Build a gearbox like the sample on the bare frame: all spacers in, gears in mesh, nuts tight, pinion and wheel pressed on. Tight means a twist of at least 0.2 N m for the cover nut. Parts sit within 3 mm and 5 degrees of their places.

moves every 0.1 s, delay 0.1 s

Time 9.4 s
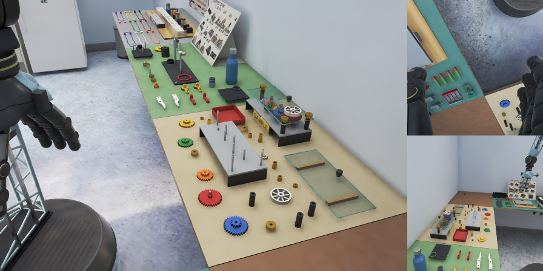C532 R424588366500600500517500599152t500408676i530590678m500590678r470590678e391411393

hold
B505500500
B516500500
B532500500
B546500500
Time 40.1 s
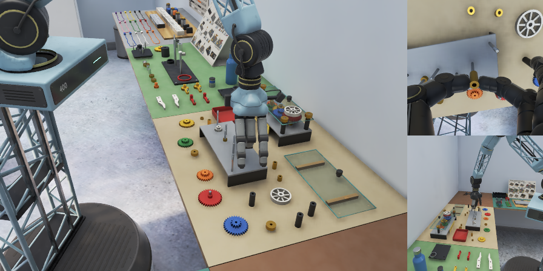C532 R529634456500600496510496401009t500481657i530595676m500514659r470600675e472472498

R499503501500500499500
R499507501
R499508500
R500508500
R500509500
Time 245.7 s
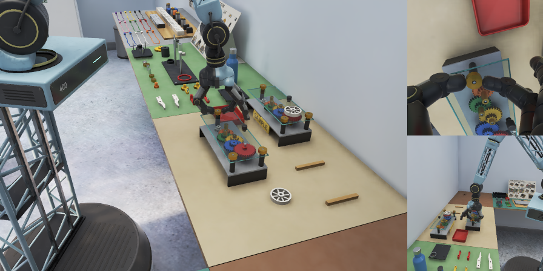C532 R511638507507600501600493500023t500475658i530594676m500521661r470594676e462462499

Rt500494500i500514493m500507499r500515492
R500500500t500494500i500522487r500517491
Rt500498500i500520488m500503500r500516490
Rt500501500i500513491r500514490
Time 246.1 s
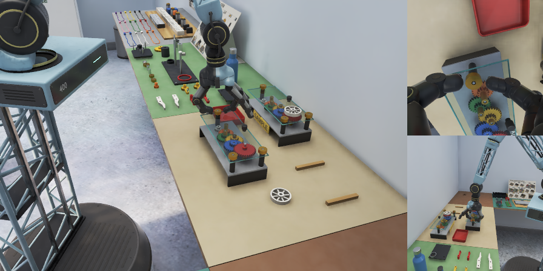C532 R511638507507600500600493501034t500469657i530614665m500527660r470611667e462462499

Ri500509493m500499500r500512490
R500498500i500506495r500509493
R500489499t500501501i500505496
R503480494500499500500t500498501m500502500r500503498
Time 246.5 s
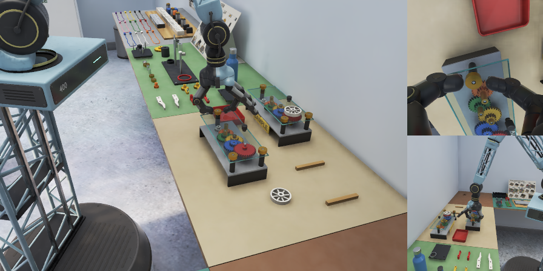C532 R511636507507600500600493501032t500471657i530623658m500526660r470623658e461461499

R511474478500496500500t500495500m500506500
R521475460500493500500t500491502m500509502
R528481446500491501500t500489507m500511507e502494461
R530488442500489501500t500488512m500511512e508501459
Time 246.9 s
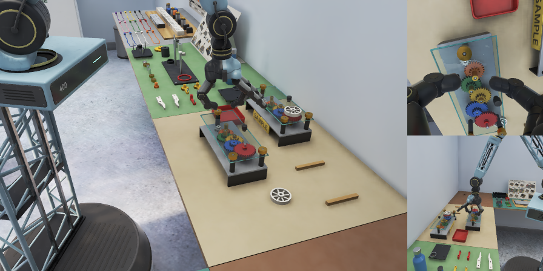C532 R518627493507600501599493509048t500464660i530625657m500535663r470625657e459456487

R531495441500488501500t500491512m500509512e513506457
R532499439500488501500
R532503438500488501500
R532507439500487500500t500498502
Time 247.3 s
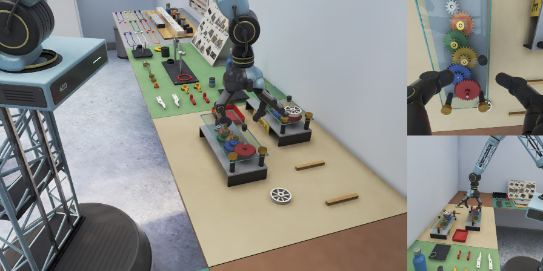C532 R531626469505600502596495527067t500454673i530625657m500544674r470625657e465460470

R531512441500486500500t500500499
R531516441500486500500t500501499
R530522443499487500500
R528528445499487500500t500501499
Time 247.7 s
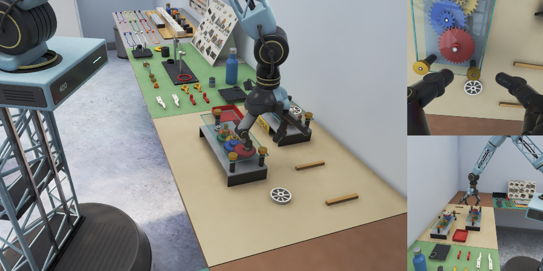C532 R544632445503600503589496545067t500454673i530625657m500544675r470625657e473470451

R525537452499489500500
R520543460500491500500
R513540475500494499500
R506532488500497499500
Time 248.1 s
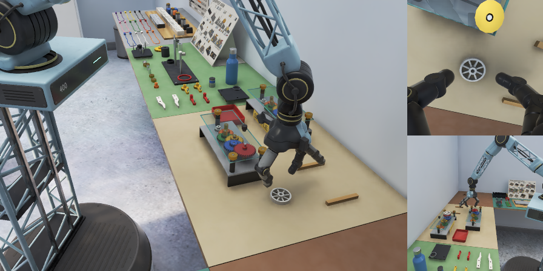C532 R552648428502600503582497557066t500454672i530625657m500544675r470625657e482486438

R502518498499499499500
hold
R500500501
hold
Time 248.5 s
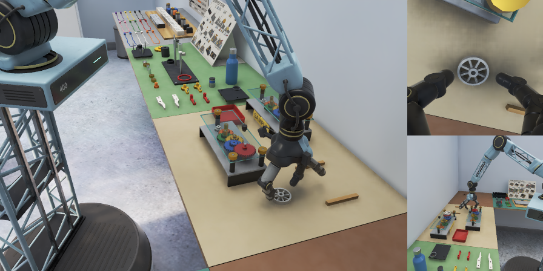C532 R553653428502600502582497558066t500454672i530625657m500544675r470625657e484490437

hold
R500506500
R500511499500500499500
R500513499
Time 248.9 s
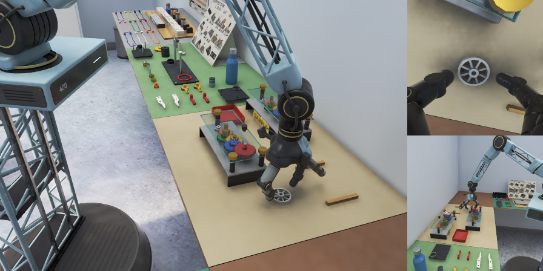C532 R553655428503600502582497558066t500454672i530625657m500544675r470625657e485491437

R500509500
R499505501
R500504500t500502497m500499497
R500505500t500505492m500495492
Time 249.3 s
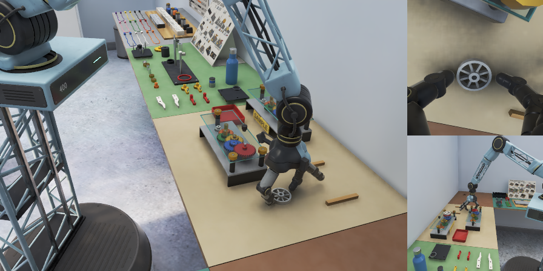C532 R553657427503600502582497558065t500455671i530625657m500543674r470625657e486493437

R500506500
R500505500t500504493m500496492
R500503500t500502496m500496492
R500502500m500496494
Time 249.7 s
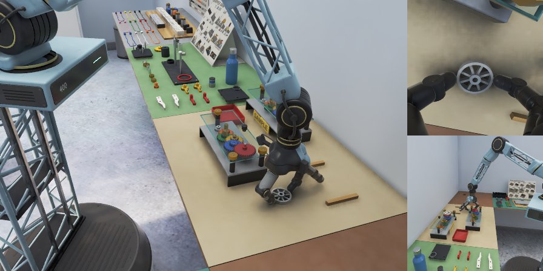C532 R553659427503600502582496558053t500460663i530625657m500537664r470625657e487494436

R500502500t500501502m500497500
Rt500505504i500495504m500490500r500495504
Rt500511503i500493506m500483498r500493506
Rt500508502i500493506m500488498r500493506
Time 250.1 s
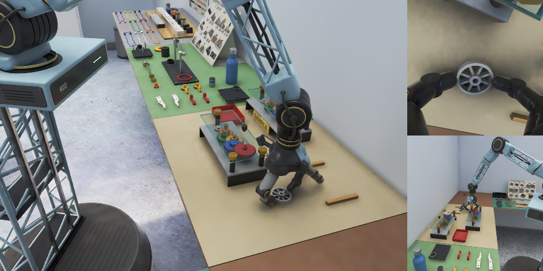C532 R553659427503600502582496558049t500461665i530621660m500533663r470621660e486494436

Rt500506498i500492506m500492495r500492506
Rt500506496i500492506r500492506
Ri500493505
Rt500507497i500494504m500491496r500495504
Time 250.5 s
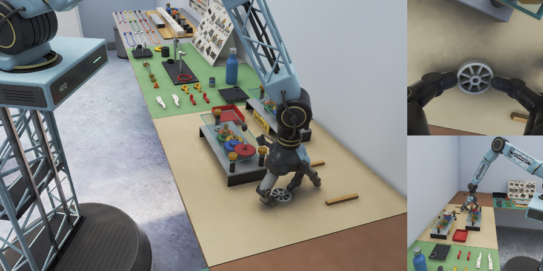C532 R553659427503600502582496558049t500462664i530612667m500534661r470612667e487495436

hold
Rt500508498i500496502m500489497r500498501
R499498501i500497502r500501499
R499492501t500509497i500497502m500488496r500500499
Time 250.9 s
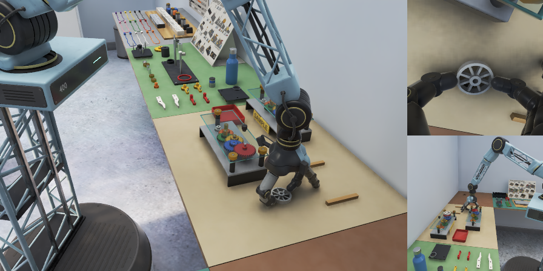C532 R553659427503600502582496558049t500462663i530607670m500534661r470609669e486494436

R499483501t500510495i500497502m500485495r500497502
R499474501500501500500i500496502m500484494r500495503
R497466504501503500500t500510496m500483494r500494504
R493458507501504500500i500496502m500482493
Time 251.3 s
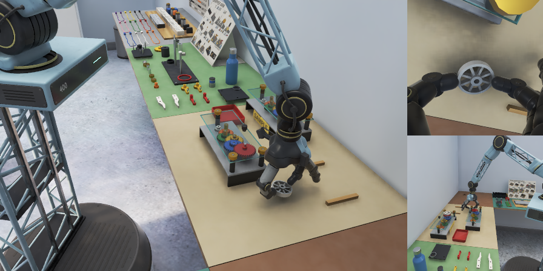C532 R552650428504600503583496556048t500464661i530603672m500535662r470605671e482487437

R488452513501505499500
R483448521500507499500t500510497i500497502m500480492r500497501
R475452531501509499500t500511497i500496502
R468460540501510499500t500512496i500496502m500479491r500497501
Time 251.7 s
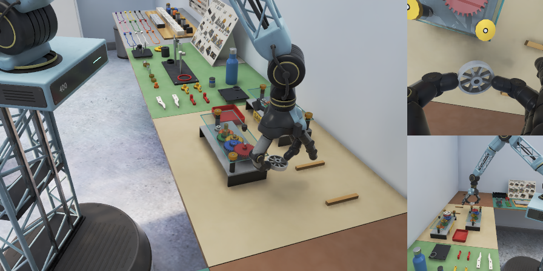C532 R545630436506600503587493548048t500464661i530599674m500535662r470601673e471470444

R463477544501510499500r500495502
R462495546501509499500i500497501r500495502
R469512538501507499500
R481519524500504500500
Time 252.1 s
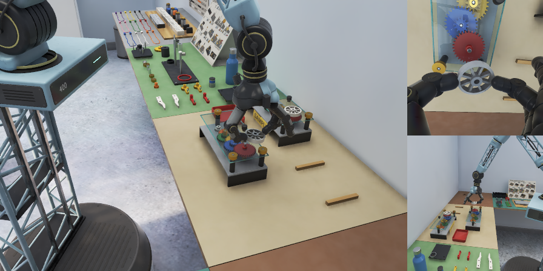C532 R531626454509600503593490536048t500464660i530595676m500535662r470596675e463459456

R491518510500502501500
hold
R499502500
hold
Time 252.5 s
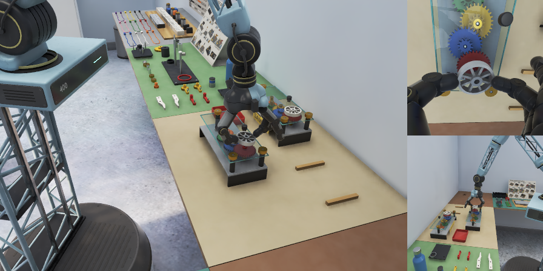C532 R529631456509600503593491535048t500464660i530595676m500535662r470596675e466461458

Rr500499501
R500500500500500499500
R499500500499500492500
R498501501497500486500
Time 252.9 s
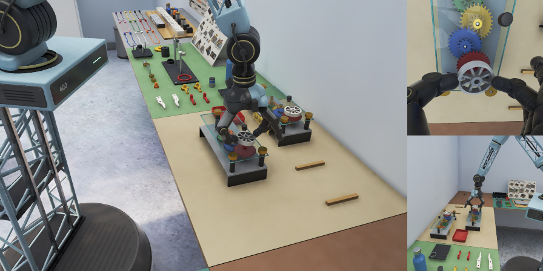C532 R529631456512599502593488535048t500464660i530595676m500535662r470595676e465461458

R498504501498500489500
R499509501499500495500
R500511500
R500508500
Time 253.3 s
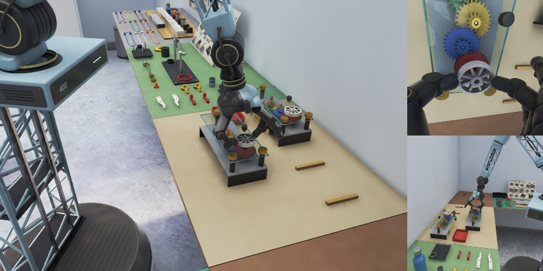C532 R529634456522598500591479535048t500464660i530595676m500535662r470595676e465461458

R500505501
R500506500
R500506500
R500504500
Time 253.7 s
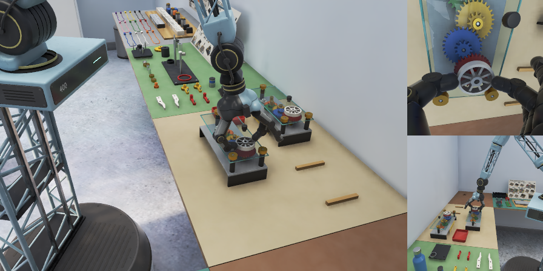C532 R529636456522598500591479535048t500464660i530595676m500535662r470595676e467463458

R500502500
hold
hold
Rt500506499m500489496
R500500500t500500501m500499500
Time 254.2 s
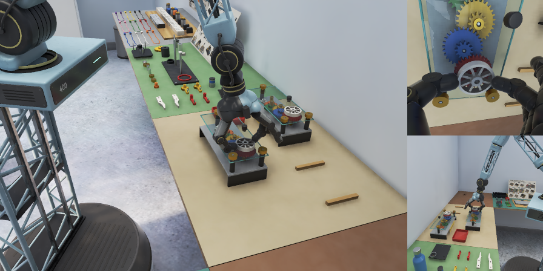C532 R529636456522598500591479535047t500464660i530595676m500535662r470595676e467463458

Rt500499501m500500501
Rt500499502m500501502
Rt500498503m500501503
Rt500498503m500502503
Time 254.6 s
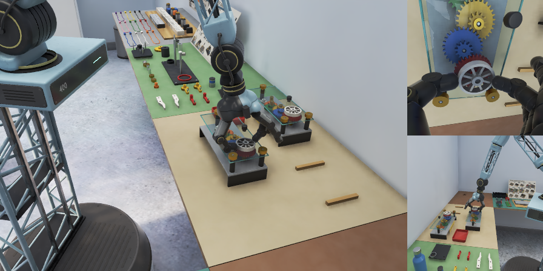C532 R529636456522598500591479535049t500464661i530595676m500536663r470595676e467463458

R500500500t500497504m500503505
R500500500
R500499500t500497503
R500498500t500497501m500499499
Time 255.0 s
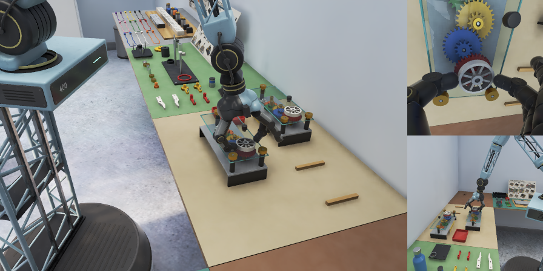C532 R529635456522598500591479535053t500463663i530595676m500539669r470595676e467462458

Rt500498500m500499499
R500500500t500499498
hold
Rt500499500
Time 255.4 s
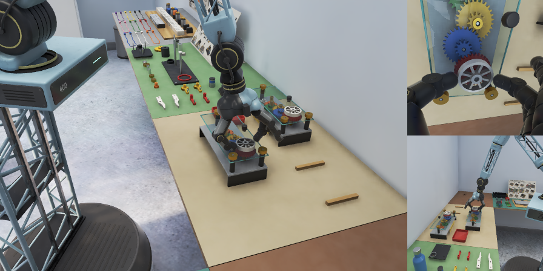C532 R529635456522598500591479535054t500462663i530595676m500538668r470595676e466462458

Rt500499502
R501496500500500505500t500499503
R503489501501499513500
R504485502502499516500t500501496i500530481m500498496r500530481
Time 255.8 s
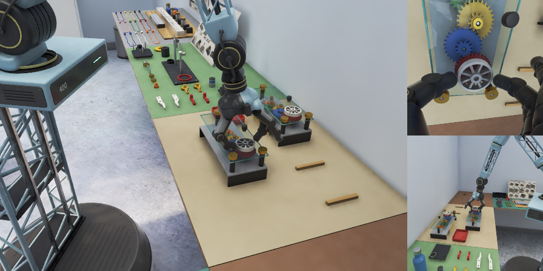C532 R529633457515599501592486535055t500460665i530595676m500538668r470595676e466462459

R503489500502499511500t500504493m500496493
R501495499m500496493
R500500500500500501500m500496496
Rm500496498
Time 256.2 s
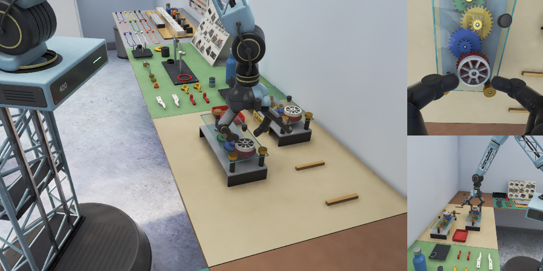C532 R529630457505600502593494536046t500465658i530624658m500534660r470624658e466462459

Rm500495500
R500501499t500501501m500495500
R499502500t500503501m500495500
Rm500495500
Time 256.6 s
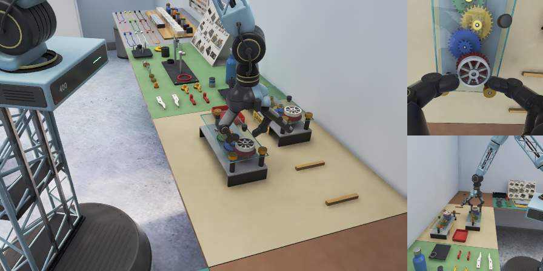C532 R529631457505600502593495536039t500465658i530625657m500528660r470624657e467462459

R500501500t500503500m500495500
R500501499t500506500m500495500
Rm500495500
R500501500t500505500m500495500
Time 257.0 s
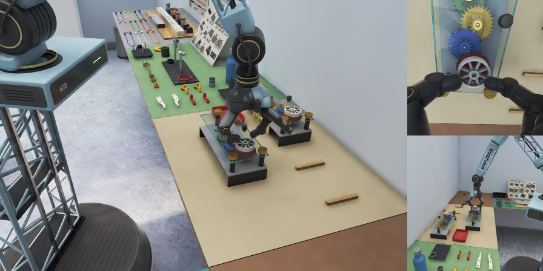C532 R529632457505600502593495536028t500470658i530625657m500522660r470624657e467463459

R500501501t500504499m500495500
Rt500504499m500495500
R500501500t500504500m500495500
R500501499t500504500m500495500
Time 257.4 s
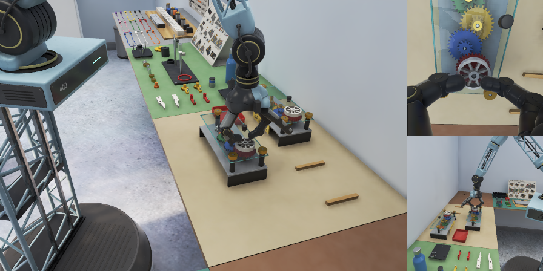C532 R529632457505600502593495536018t500475658i530625657m500516660r470624657e467463459

R500502499t500505500m500495500
Rt500505500m500495500
R500501501t500505500m500495500
R500501500t500505500m500495500
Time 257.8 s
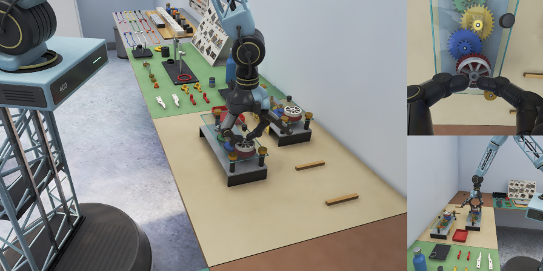C532 R529633457505600502593495536008t500480658i530625657m500510660r470624657e468463459

R500503500t500505499
R500504500t500505499
R499505500t500505499
R499506500t500505500
